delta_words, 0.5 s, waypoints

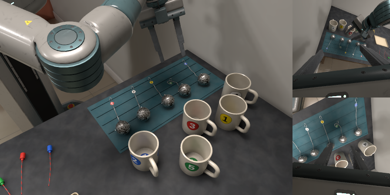R 67 434 583, 27 95 -17, 96 -26 9, 58. L 13 278 826, 33 65 -68, -61 -41 -68, 128. Camera 1396, -3 74 68, 100 4 0

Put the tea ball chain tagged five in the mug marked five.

R right 9 down 70 away 67 tipnear 19 cw 16 tipleft 15 close 18 L away 1 tipaway 0
